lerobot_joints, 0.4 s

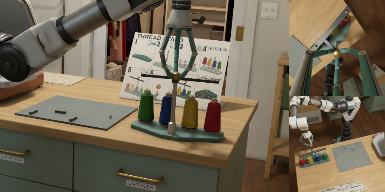R joints 13 122 -10 88 -58 90 -24, 407 -538 1114, 0 0 -100, -95 -30 0, 22, tips 0 -17 199, 16 8 199, -15 9 200. Torso joints 296. Base. Camera -1027 -905 1414, 92 30 -25, 32 -94 6
{"j1.pos": 12.7, "j2.pos": 122.5, "j3.pos": -9.8, "j4.pos": 88.4, "j5.pos": -58.0, "j6.pos": 90.5, "j7.pos": -24.2, "grip.pos": 12, "thumb_x.pos": 0.0, "thumb_y.pos": -16.7, "thumb_z.pos": 199.1, "index_x.pos": 15.7, "index_y.pos": 8.4, "index_z.pos": 199.4, "middle_x.pos": -14.9, "middle_y.pos": 8.8, "middle_z.pos": 199.6, "t1.pos": 295.7, "forward.pos": 0.0, "left.pos": 0.0, "turn_left.pos": 0.0}

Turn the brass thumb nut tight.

{"j1.pos": 10.9, "j2.pos": 132.2, "j3.pos": -19.1, "j4.pos": 89.9, "j5.pos": -47.8, "j6.pos": 82.0, "j7.pos": 31.2, "grip.pos": 4, "thumb_x.pos": 0.0, "thumb_y.pos": -6.0, "thumb_z.pos": 196.1, "index_x.pos": 0.3, "index_y.pos": 2.8, "index_z.pos": 194.4, "middle_x.pos": -0.5, "middle_y.pos": 0.9, "middle_z.pos": 193.7, "t1.pos": 296.3, "forward.pos": 0.0, "left.pos": -0.1, "turn_left.pos": 0.0}
